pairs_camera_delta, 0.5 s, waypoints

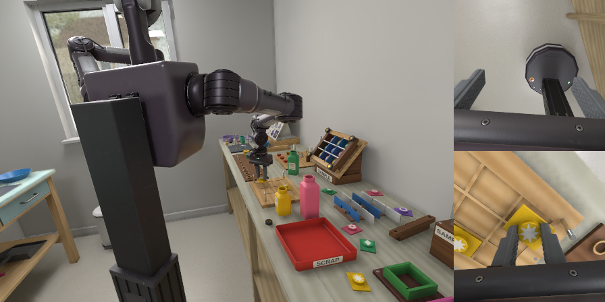R 178 132 1164, 10 95 29, -79 -11 60, 28. L -302 -172 1153, 10 95 29, 92 2 -39, 110. Base. Camera 552, -10 -95 -30

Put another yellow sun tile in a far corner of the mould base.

R: position x=+2 y=+11 z=+3 rotation rx=+0.2 ry=+0.1 rz=-0.4 grip=-5 | L: position x=+0 y=+0 z=+0 rotation rx=+0.1 ry=+0.0 rz=+0.0 | base forward=+0 left=+0 turn_left=+0.0
